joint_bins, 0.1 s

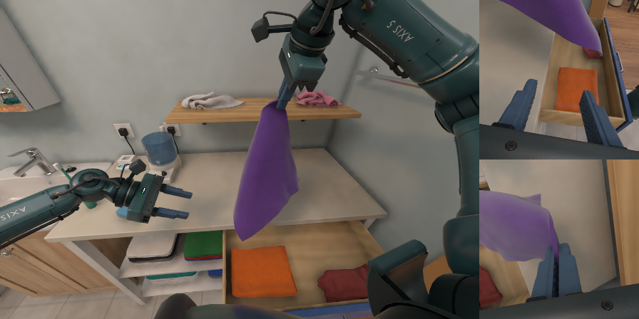R joints 117 54 -76 106 -86 105 -24, 453 -251 1305, 43 -2 -90, 88 -23 42, 3. L joints 73 45 -84 100 -47 50 -78, 428 20 1064, -16 -87 -47, -96 26 -14, 50. Torso joints 473. Base. Head -19 36. Camera 112 -28 1417, 77 -26 -58, -32 -95 0

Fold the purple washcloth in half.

128 128 128 128 128 128 128 4 128 128 128 128 128 128 128 117 128 128 128 128 128 128
